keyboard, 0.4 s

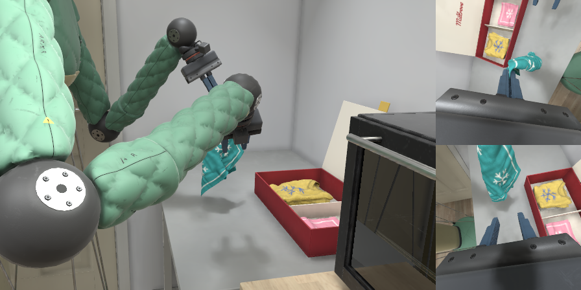R 46 264 968, -2 74 68, 97 -14 18, 40. L 0 162 1159, 51 85 -10, -84 47 -26, 2. Base. Camera 506, 0 26 97, 100 -1 0

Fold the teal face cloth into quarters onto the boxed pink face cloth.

-
